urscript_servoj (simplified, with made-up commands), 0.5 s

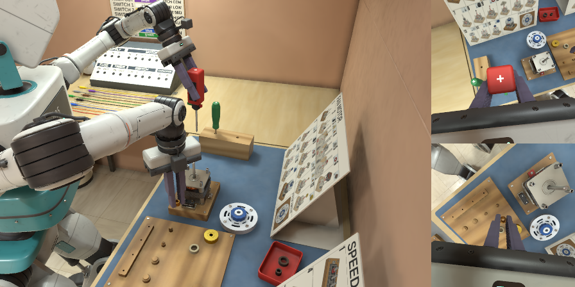R joints 123 27 -118 103 -64 74 -51, 432 -113 121, 0 -1 -100, 90 44 0, 14. L joints 114 55 -84 107 99 -83 25, 508 198 276, 43 -25 -87, -50 -87 0, 42. Torso joints 286. Camera 482 -753 716, 7 83 -55, 100 -8 0
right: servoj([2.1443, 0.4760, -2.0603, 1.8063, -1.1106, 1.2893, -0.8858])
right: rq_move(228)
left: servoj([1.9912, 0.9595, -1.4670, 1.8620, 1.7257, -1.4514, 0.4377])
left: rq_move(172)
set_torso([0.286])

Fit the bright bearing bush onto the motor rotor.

right: servoj([2.1752, 0.0909, -2.0258, 1.3305, -0.8817, 1.4029, -0.2621])
right: rq_move(255)
left: servoj([1.9917, 0.9596, -1.4662, 1.8632, 1.7263, -1.4514, 0.4384])
left: rq_move(192)
set_torso([0.287])
